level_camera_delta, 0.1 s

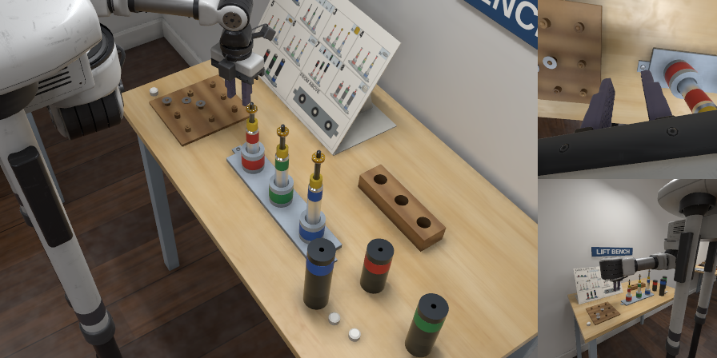R -62 940 1072, 0 100 0, 79 0 -61, 32. Base. Camera 1074, 0 75 66, 100 0 0

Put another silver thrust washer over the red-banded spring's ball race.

R466527535500500500500 B500500500
